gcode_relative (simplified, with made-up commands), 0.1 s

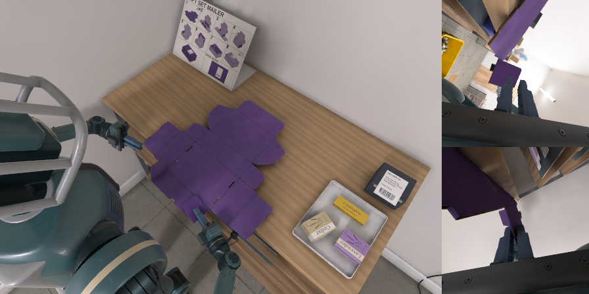R 313 -93 843, 24 97 -4, -23 2 -97, 8. L 340 256 893, 26 -96 -7, 33 2 95, 10. Base. Camera 126 -406 1811, 39 38 -84, 68 -74 -2

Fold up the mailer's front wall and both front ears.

T1 G91 G1 X1.8 Y0.0 Z-0.3 A-0.1 B3.3 C-0.2 S0.0
T2 G91 G1 X8.9 Y-0.5 Z7.3 A-0.4 B8.0 C0.7 S10.4
